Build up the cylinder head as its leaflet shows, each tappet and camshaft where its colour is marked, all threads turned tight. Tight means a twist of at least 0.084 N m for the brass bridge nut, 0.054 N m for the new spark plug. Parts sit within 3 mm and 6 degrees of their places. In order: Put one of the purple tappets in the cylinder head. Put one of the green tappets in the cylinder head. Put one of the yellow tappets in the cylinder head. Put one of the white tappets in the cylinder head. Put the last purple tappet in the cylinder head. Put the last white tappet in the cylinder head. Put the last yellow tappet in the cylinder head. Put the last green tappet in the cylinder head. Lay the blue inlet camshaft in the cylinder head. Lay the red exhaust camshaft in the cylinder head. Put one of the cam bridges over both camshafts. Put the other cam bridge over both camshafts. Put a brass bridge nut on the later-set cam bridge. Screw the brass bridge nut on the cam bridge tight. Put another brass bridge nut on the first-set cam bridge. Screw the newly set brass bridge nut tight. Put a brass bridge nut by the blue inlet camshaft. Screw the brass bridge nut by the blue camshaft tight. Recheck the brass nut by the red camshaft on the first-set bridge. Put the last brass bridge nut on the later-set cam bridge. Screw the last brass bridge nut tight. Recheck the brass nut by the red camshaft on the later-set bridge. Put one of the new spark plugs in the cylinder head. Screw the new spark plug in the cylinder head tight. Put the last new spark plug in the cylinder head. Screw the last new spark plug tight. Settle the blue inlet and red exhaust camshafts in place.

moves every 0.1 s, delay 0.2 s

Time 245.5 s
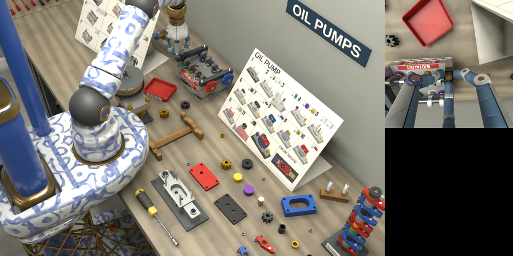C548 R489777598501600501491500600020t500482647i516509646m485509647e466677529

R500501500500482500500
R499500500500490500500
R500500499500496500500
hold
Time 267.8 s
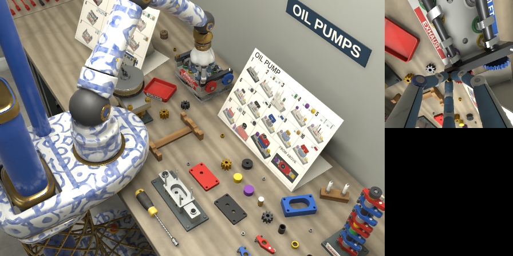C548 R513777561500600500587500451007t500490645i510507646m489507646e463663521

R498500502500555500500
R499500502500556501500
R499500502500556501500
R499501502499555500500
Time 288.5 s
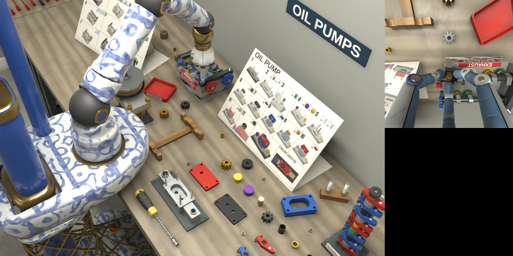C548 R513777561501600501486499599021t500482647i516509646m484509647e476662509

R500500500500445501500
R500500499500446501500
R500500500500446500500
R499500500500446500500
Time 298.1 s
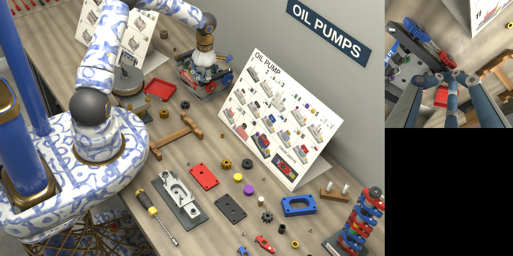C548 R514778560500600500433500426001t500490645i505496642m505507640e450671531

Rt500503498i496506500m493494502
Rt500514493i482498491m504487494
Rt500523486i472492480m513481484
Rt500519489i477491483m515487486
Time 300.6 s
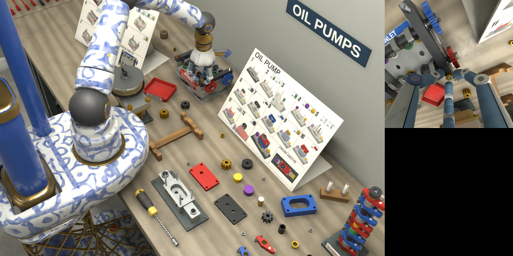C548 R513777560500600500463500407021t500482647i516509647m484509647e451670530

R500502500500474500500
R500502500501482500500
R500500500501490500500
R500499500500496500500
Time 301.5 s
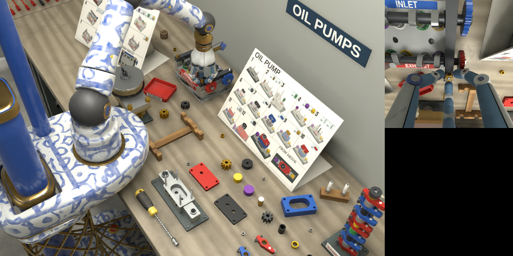C548 R513778561500600500509500400021t500482647i516509647m484509647e455668527

Rt500505500i495497500m506497499
Rt500505500i495497500m506497499
Rt500500499i495497500m505497500
R500500500500501500500t500505497i493496496m507496496
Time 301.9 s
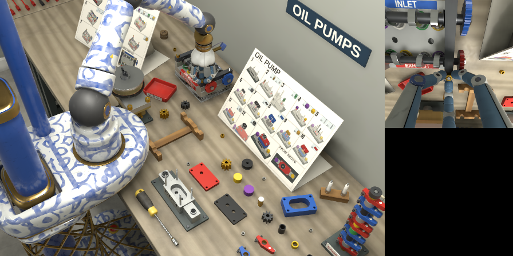C548 R513778560500600500509500400011t500486647i512507647m488507647e455668527

Rt500515492i482490487m518490487
R500501500500501500500t500523486i472484476m528484476
R500500500500502500500i474485479m527485478
R500499500500503500500t500517491i480488486m521488485
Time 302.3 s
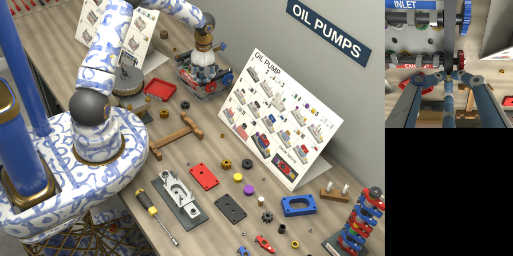C548 R513778560500600500508500400007t500488646i510506646m490505646e455668527

R500499500500506500500t500516491
R500499500500510500500
R500499500500514500500
R500499500500516500500
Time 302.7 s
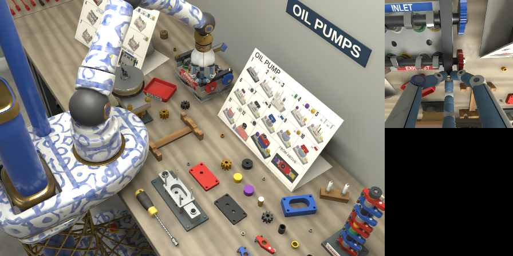C548 R513778560500600500500500400007t500488646i510505646m491506646e455668527

R500499500500516500500
R500499500500514500500i478490485m519486485
R500499500500513500500
R500499499500512500500
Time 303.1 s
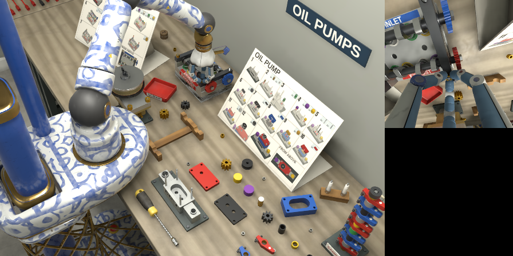C548 R513778561500600500477500403007t500488646i511504646m491507646e453669528

R500499499500509500500
R501499500500507500500i477491485m518485485
Rt500519489i474490482m521483482
Rt500521487i472488479m524481479
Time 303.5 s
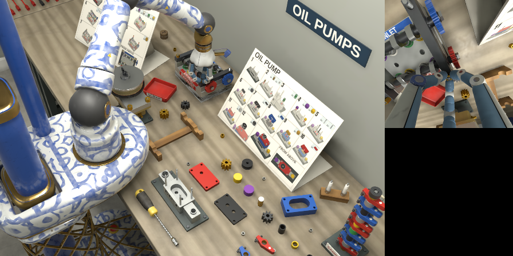C548 R513778561500600501462501408007t500488646i511504646m492507646e452669529

Rt500523485i470486476m526480476
hold
Rt500517490i476490484m521485484
Rt500506497i491496495m507494495
R500499499t500499500i501500500m499500500
Rt500498500i501501500m499500500
Rt500498500i501501500m499501500
Rt500498500i501501500m499501500
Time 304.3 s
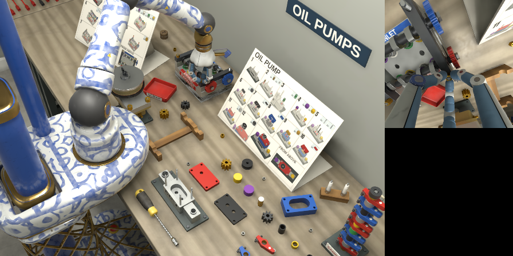C548 R513778560500600501460501408010t500487646i512505646m490507646e452670529

Rt500496500i504503500m495502500
Rt500495500m494502500
Rt500497500i503503500m495501500
hold
hold
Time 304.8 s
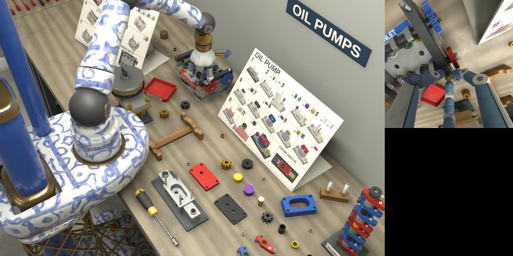C548 R513778560500600501460501408020t500481646i516508646m485509646e452670529

hold
Ri498500499m502499499
R500500500500497500500t500504498i494497497m506496497
R500499500500491500500t500501500i498499499m502499499
R500499500500486500500t500504499i495497498m506497498
R500500500500488500500t500507497i492495496m509495496
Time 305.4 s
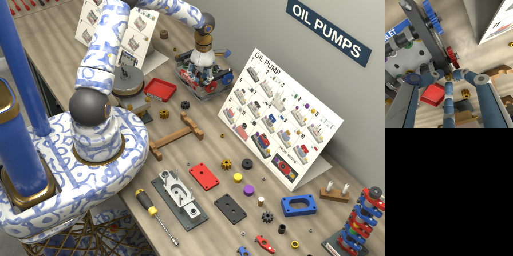C548 R513778560500600501462501408019t500482646i515509645m485509646e452670529

R500500500500492500500t500508496i490495495m510494495
R500500501500496500500t500496502i505503503m494503503
Rt500494503i507504503m493504503
Rt500493504i508504504m492505504
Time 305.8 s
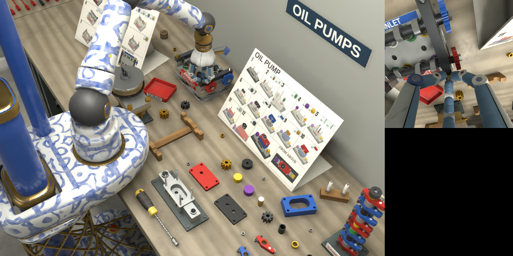C548 R513778560500600500478500402009t500486644i511506644m490506644e453669528

Rt500498501i504502501m496502501
R500499499i501500500m499500500
Ri499499499m501499499
hold
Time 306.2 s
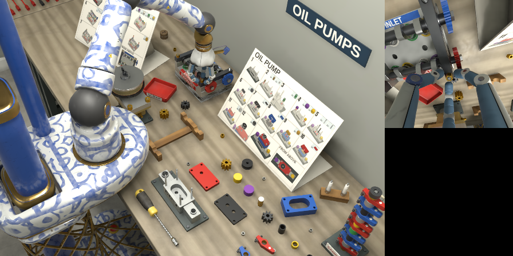C548 R513778561500600500479500402023t500481647i517510647m483510647e453669529

hold
Rt500505500i496498500m505498500
hold
R500500500500499500500t500505500i496498500m504498500
Rt500505500i496498500m505497500
Rt500505500i496498500m504497500
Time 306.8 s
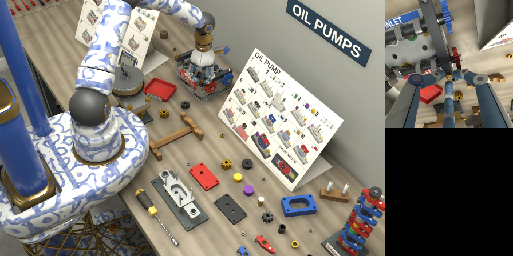C548 R513778561500600500479500402016t500485647i515508647m486508647e453669528

R500500500500501500500t500500499i496498500m505497500
R500500499500502500500t500506497i494496496m507496496
Rt500515491i482489488m518489487
R501500500500501500500t500525485i473485478m527484477
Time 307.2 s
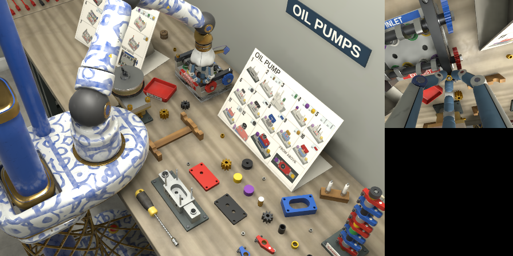C548 R513778561500600500479500402010t500487648i512507647m489506648e453669528

R501500500500503500500t500526483i471484476m529484475
R500499500500506500500t500525484i472484477
R500499500500509500500m528483476
R500499500500511500500t500524485
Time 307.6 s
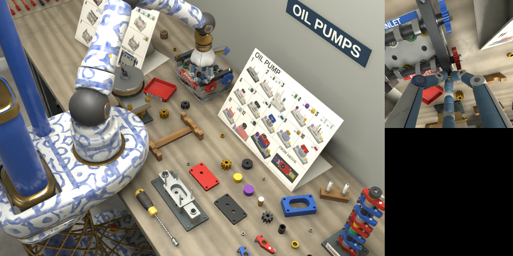C548 R513778561500600500476500403006t500489646i510506646m491506646e453669529

R500499499500513500500
R501499499500513500500
R501499499500511500500
R501499499500509500500i470487478m526481477
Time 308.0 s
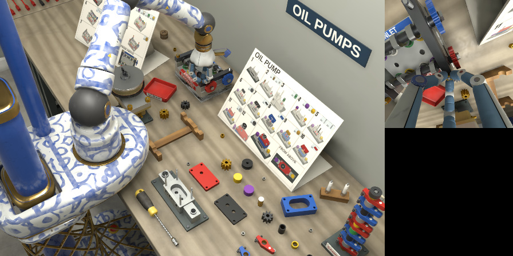C548 R513778561500600501460500408006t500489646i511504646m492507646e452670529

R501499499499507500500
R501499499499504500500i469488477m525479477
hold
hold
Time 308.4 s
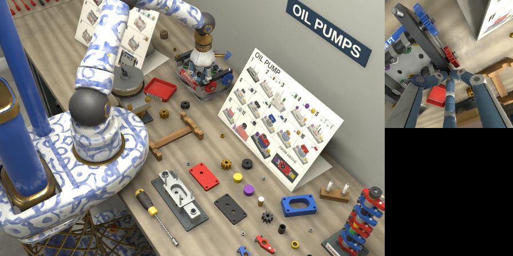C548 R513778561500600500448500415006t500489646i512504646m493507646e451670530

Rt500513493i483493490m514488490
Rt500501500i500499500m501500500
Rt500499500i501500500m500501500
R501499499t500499500i501501500m499501500
Rt500498499i501501499m499501499
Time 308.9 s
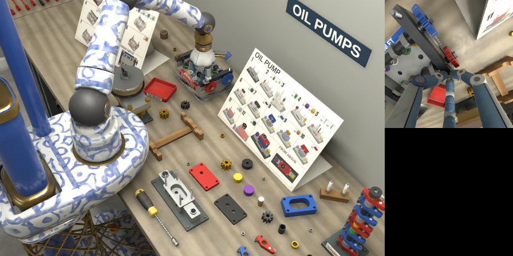C548 R513778561500600500447500415008t500488646i512504646m492508646e451671530

Rt500498499i502501500m499501499
Rt500495499i504503500m494502499
Rt500495500i503504501m493501500
Rm494500500
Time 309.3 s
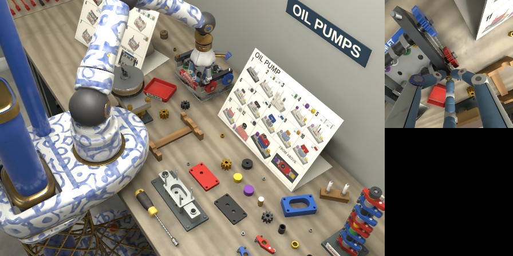C548 R513778560500600500447500415013t500485646i514505646m490509646e451670530

Rt500499501m497500501
hold
Ri500501500
hold
